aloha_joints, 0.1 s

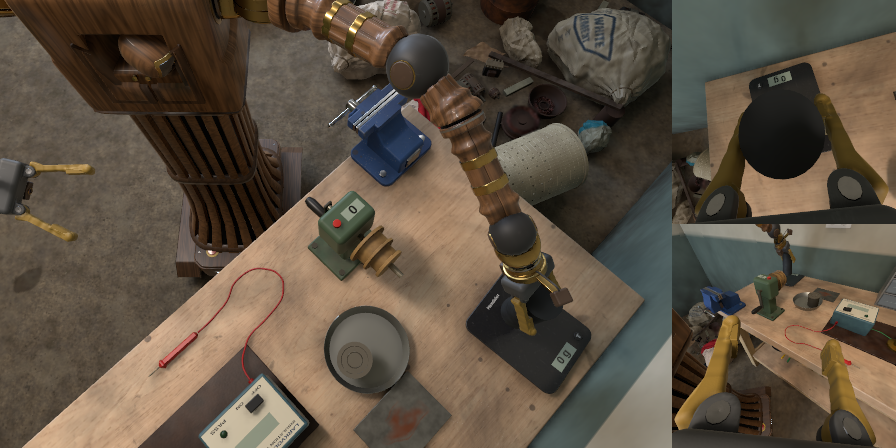R joints 135 41 24 124 59 -32 50, 408 -67 291, 13 94 -30, 93 -22 -28, 100. L joints 112 52 9 46 129 24 31, 559 746 159, 44 47 -77, 72 -69 0, 72. Torso joints 479. Camera 721 367 1057, -34 0 -94, -1 100 0
[1.946, 0.899, 0.161, 0.802, 2.248, 0.411, 0.548, 0.72, 2.355, 0.717, 0.427, 2.171, 1.028, -0.558, 0.870, 1.00, 0.479]

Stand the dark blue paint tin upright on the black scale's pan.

[1.861, 0.929, 0.248, 0.734, 2.275, 0.405, 0.471, 0.63, 2.355, 0.718, 0.425, 2.171, 1.026, -0.560, 0.869, 1.00, 0.479]
